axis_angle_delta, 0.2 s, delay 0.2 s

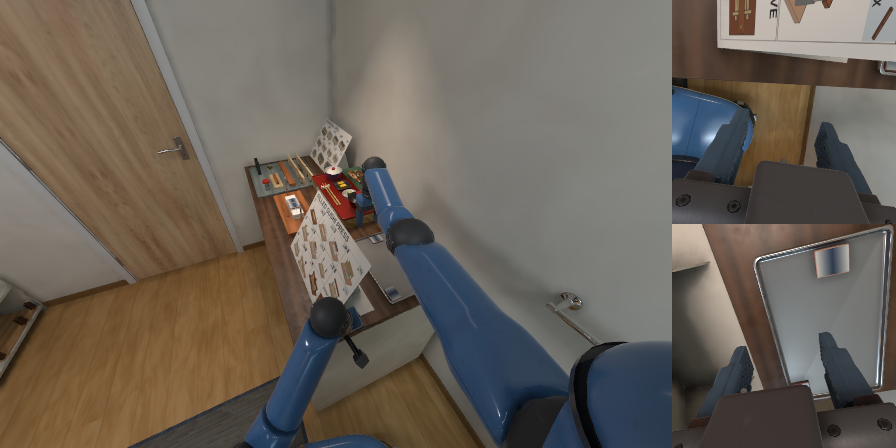R 754 -240 1009, 0 0 -100, 22 -97 0, 64. L 389 -94 930, 26 -27 -93, 17 -94 31, 64. Base. Head -9 41. Camera 112 -15 1569, 75 -12 -65, -15 -99 0

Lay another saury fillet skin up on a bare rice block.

right position: 0.1 -0.1 -0.1
left position: 0.0 -0.1 0.0; rotation: -0.59 0.60 -0.53 0.1
base: -0.5 -10.5 8.7
